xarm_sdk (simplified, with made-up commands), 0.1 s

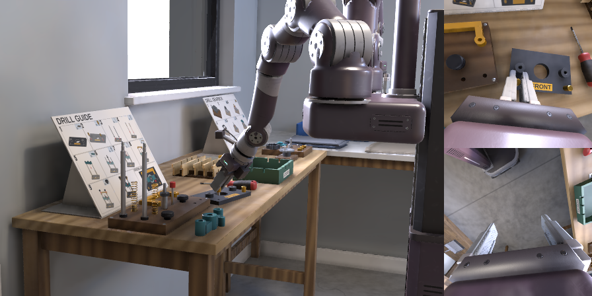R 50 -462 306, 0 0 -100, 96 -27 0, 94. L 448 -198 53, 60 -23 -77, -36 -93 0, 12. Base. Camera -82 1331 407, 32 -94 -15, -95 -32 2
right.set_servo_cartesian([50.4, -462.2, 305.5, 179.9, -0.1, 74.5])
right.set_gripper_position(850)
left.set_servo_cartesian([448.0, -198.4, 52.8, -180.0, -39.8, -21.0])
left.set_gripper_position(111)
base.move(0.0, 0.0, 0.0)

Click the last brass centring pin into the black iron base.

left.set_servo_cartesian([448.1, -198.4, 51.9, -180.0, -39.7, -20.9])
left.set_gripper_position(0)
base.move(-0.2, 0.0, 0.0)
